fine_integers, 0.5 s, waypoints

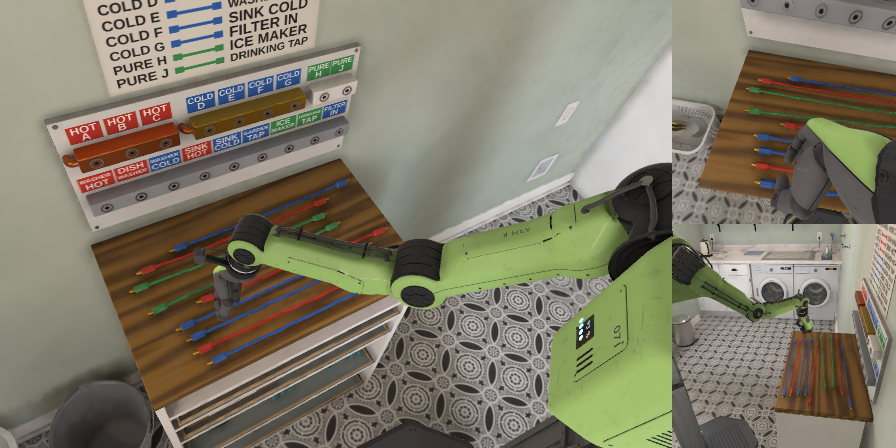R 633 -57 975, -10 61 -78, 47 -67 -58, 9, tips 17 30 106, 18 64 108, 6 44 74, -10 40 66. Base. Camera 394 334 1904, 8 -59 -80, -94 -31 13
63255,-5667,97450,-23885,-6388,-909,902,1745,2981,10646,1763,6374,10764,639,4394,7379,-973,4025,6568,0,0,0

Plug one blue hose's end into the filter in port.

63315,-5885,97328,-23901,-6379,-905,916,1706,2969,10581,1715,6382,10764,630,4359,7310,-978,4018,6517,-2096,-74,718
